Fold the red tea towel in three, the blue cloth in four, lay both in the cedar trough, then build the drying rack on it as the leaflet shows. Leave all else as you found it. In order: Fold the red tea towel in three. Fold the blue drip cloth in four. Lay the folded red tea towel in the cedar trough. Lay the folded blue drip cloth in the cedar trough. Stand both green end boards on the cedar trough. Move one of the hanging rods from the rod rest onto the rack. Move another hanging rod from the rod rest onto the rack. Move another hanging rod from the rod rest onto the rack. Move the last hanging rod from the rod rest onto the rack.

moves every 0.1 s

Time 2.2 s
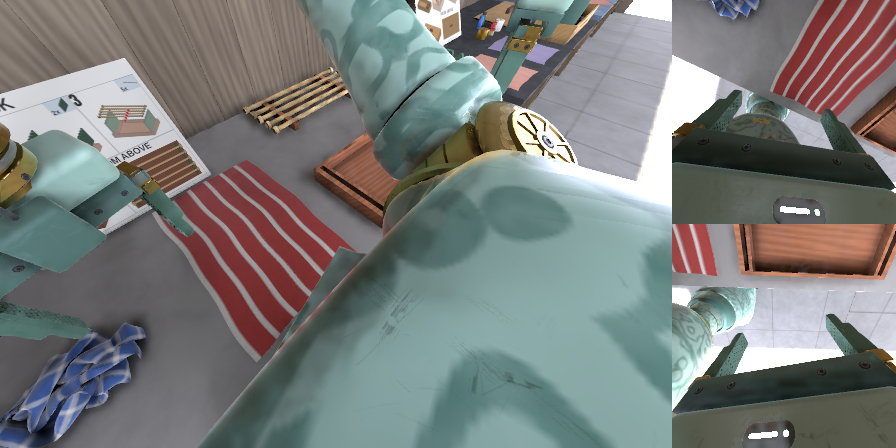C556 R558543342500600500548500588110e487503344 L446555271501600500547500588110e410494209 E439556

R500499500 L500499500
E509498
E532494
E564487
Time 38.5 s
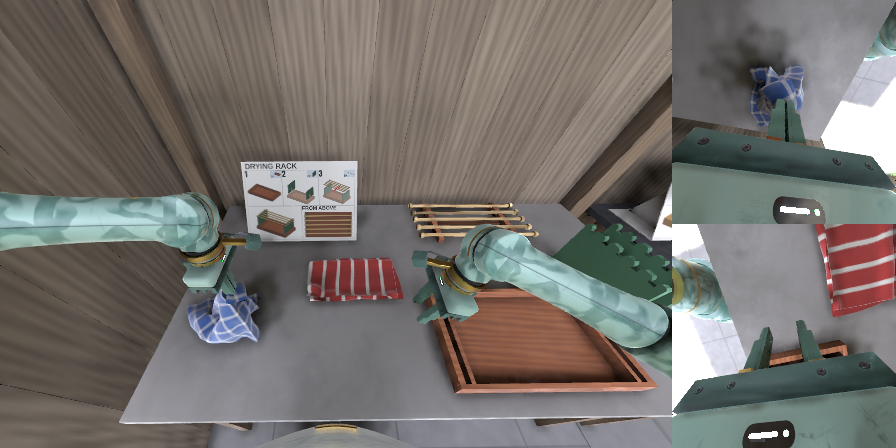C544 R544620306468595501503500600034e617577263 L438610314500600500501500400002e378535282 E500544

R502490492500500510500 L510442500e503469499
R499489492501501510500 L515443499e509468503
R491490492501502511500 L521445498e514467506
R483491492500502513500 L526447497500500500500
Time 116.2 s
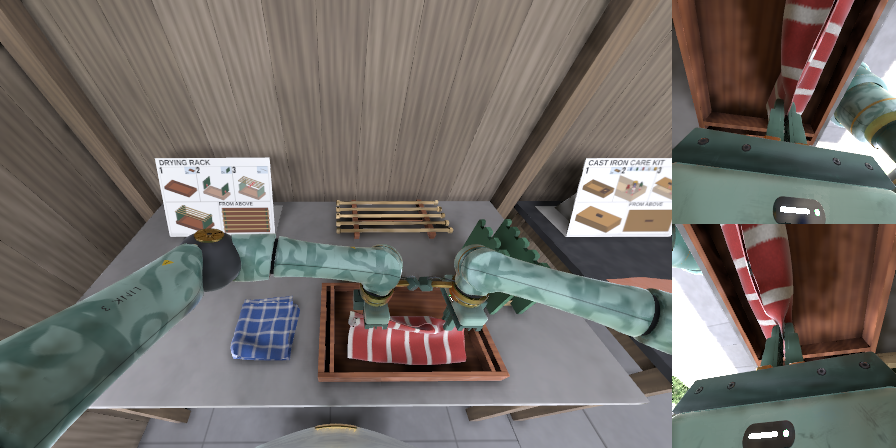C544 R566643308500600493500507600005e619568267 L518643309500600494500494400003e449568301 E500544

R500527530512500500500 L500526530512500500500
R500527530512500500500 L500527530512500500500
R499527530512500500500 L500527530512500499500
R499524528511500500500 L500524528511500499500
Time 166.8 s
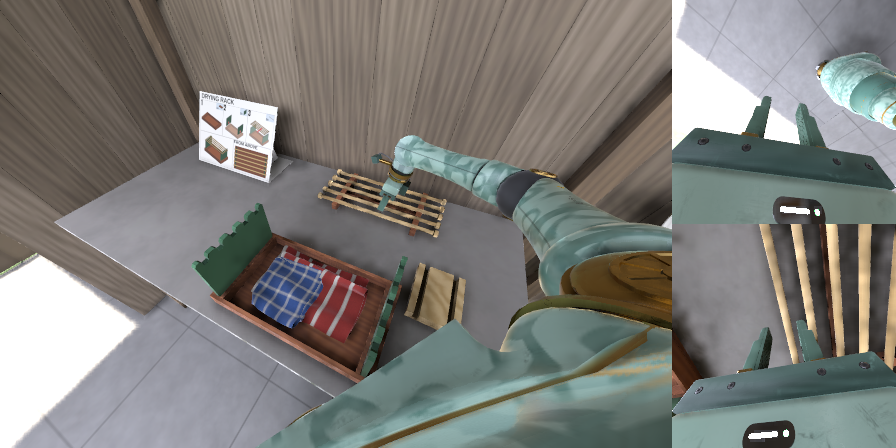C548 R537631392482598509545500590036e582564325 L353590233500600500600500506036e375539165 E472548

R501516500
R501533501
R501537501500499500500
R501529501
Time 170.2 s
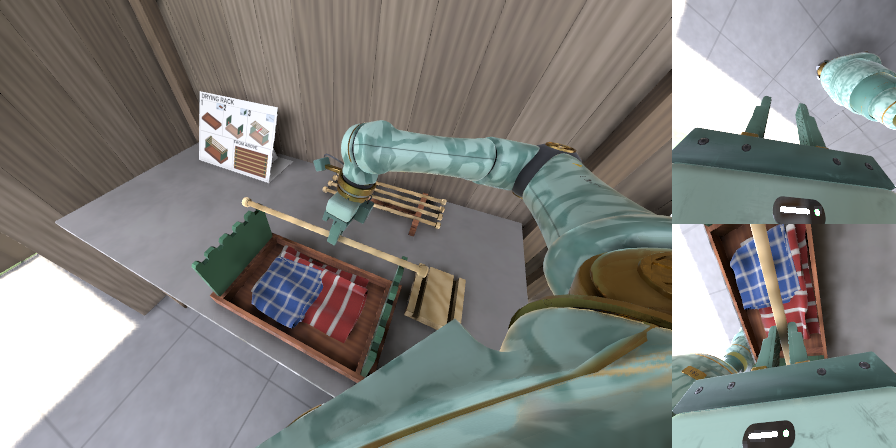C548 R494598326472596491543520588013e582553328 L353591233500600500600500506036e375539165 E472548

R469502451497500501500
R469502451497500501500
R469501450
R469501451498500502500
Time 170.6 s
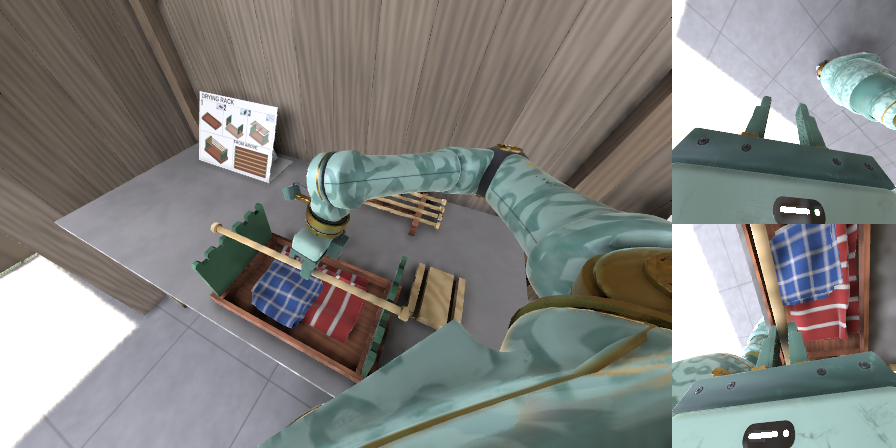C548 R481599305472595489543523587013e567556332 L353591233500600500600500506036e375539165 E472548

R472501454498500502500
R482500471
R494499488
hold
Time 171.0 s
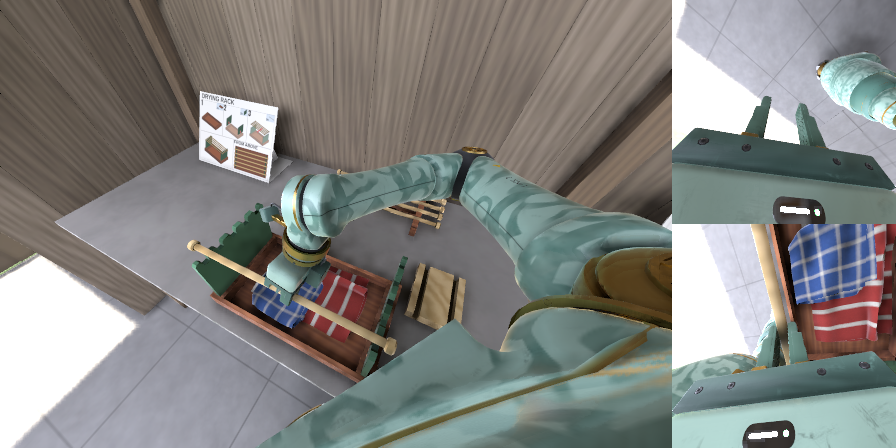C548 R475599295470595487543525587013e555558334 L353591233500600500600500506036e375539165 E472548

hold
hold
hold
R497509500499499500500
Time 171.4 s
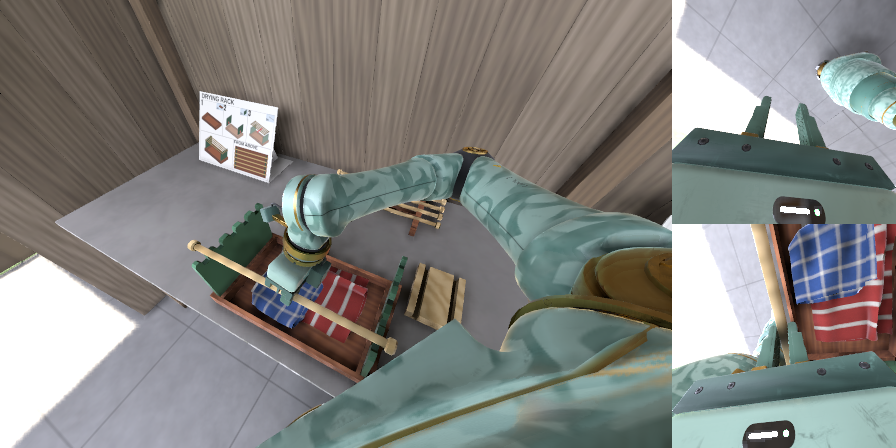C548 R475600295470595487543525587013e556558334 L353591233500600500600500506036e375539165 E472548

R495519500499498500500
R497521499
R499515499
R500508499
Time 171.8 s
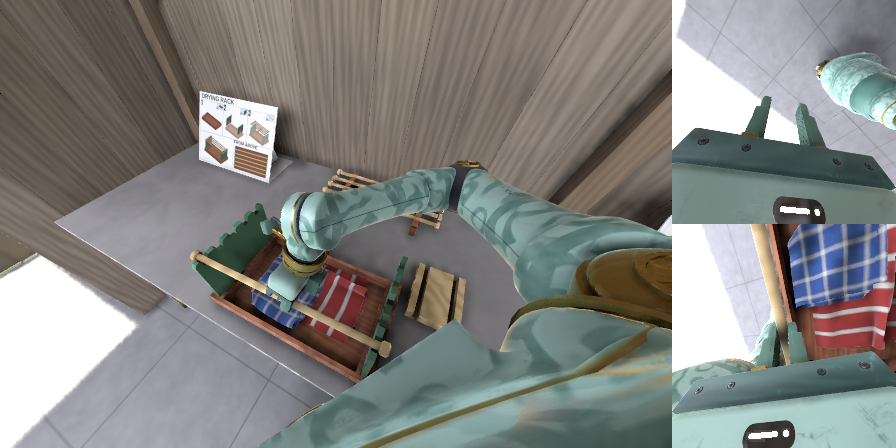C548 R474608295471594486541526587013e555564332 L353591233500600500600500506036e375539165 E472548

hold
hold
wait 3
R501498501
hold
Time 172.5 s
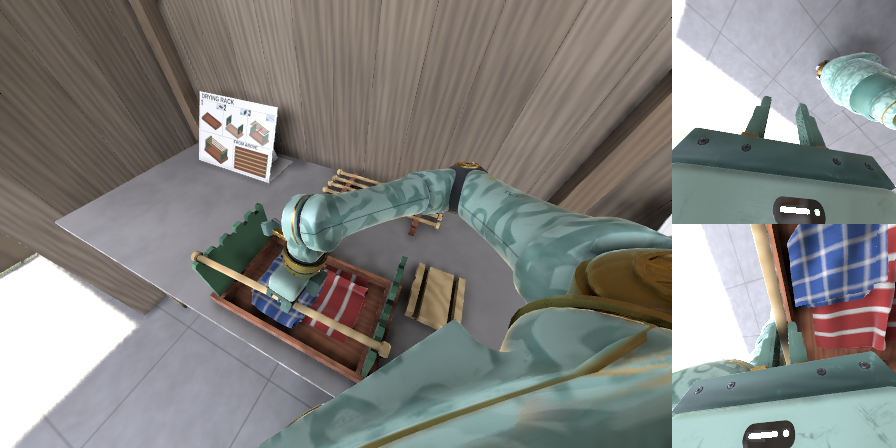C548 R474608295470594486541526587013e556564332 L353591233500600500600500506036e375539165 E472548

hold
hold
R501499500500500500521
hold
hold
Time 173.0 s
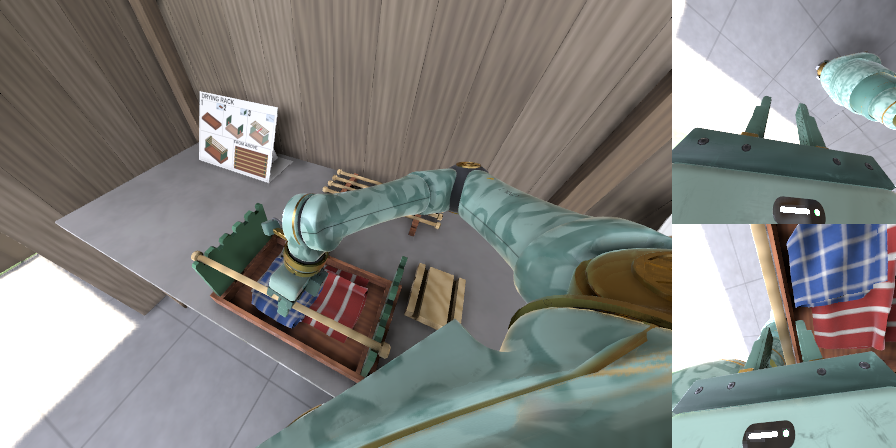C548 R474608295470594486541526587034e556564332 L353591233500600500600500506036e375539165 E472548

R500499500
R500487501
R501467502
R508461513501500500500
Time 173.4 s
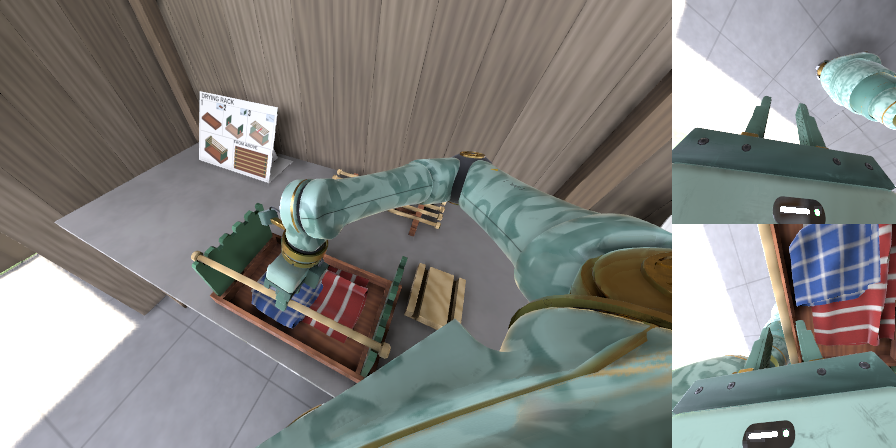C548 R474600296470594486541526587034e555560333 L353591233500600500600500506036e375539165 E472548

R519473529502500499500e524480503
R527487542502500498500e537489498
R530494547503500498500e540493494
R530497548503500498500
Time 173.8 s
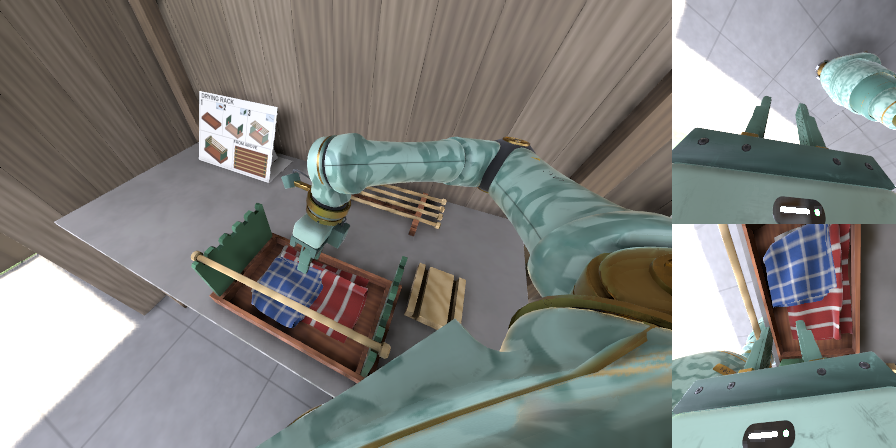C548 R485594313472595490542522588034e568554333 L353590233500600500600500506036e374539164 E472548

R530498547503500498500
R531498547504500498500
R531498548504500498500
R530497548504500498500
